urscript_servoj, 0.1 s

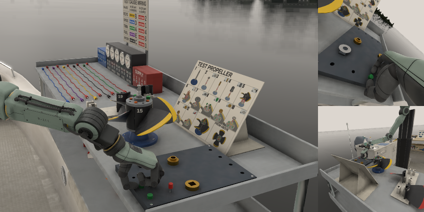R joints 40 29 53 22 -46 -35, 646 -378 901, 6 -2 -100, 96 -27 6, 13, tips 22 34 129, 23 79 131, 8 53 90, -13 48 79. Torso joints 832. Base. Camera 286 -1185 1466, 43 84 -33, 89 -45 1
servoj([0.6972, 0.5012, 0.9256, 0.3802, -0.8027, -0.6063])
rq_move(227)
set_thumb([0.022, 0.034, 0.129])
set_index([0.023, 0.079, 0.131])
set_middle([0.008, 0.053, 0.090])
set_ring([-0.013, 0.048, 0.079])
set_torso([0.832])
set_base([0.000, 0.000, 0.0000])

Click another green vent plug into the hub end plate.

set_thumb([0.022, 0.035, 0.129])
set_index([0.023, 0.078, 0.130])
set_middle([0.008, 0.052, 0.089])
set_ring([-0.014, 0.048, 0.080])
set_base([0.000, 0.000, 0.0002])
